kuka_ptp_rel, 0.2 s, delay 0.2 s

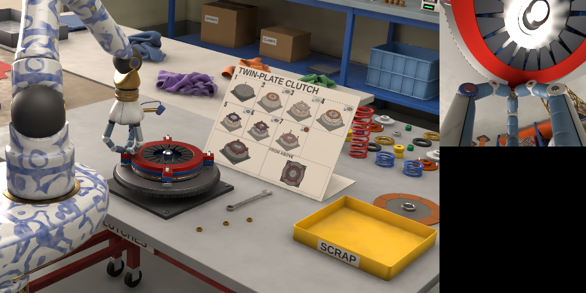R joints -55 36 -41 120 39 38 138, 423 142 103, -1 0 -100, -87 -49 1, 9, tips 0 -13 132, 11 6 132, -11 6 132. Torso joints 595. Base. Camera -721 -1141 822, 71 60 -37, 66 -75 6

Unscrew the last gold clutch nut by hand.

PTP_REL {A1 4.88, A2 -1.81, A3 5.89, A4 0.10, A5 -5.19, A6 -1.71, A7 -19.38}
GRIP(0.0)
SET_thumb({thumb_x 0.0, thumb_y 1.2, thumb_z -0.5})
SET_index({index_x -1.7, index_y -0.2, index_z -1.6})
SET_middle({middle_x 1.0, middle_y -0.2, middle_z -0.9})
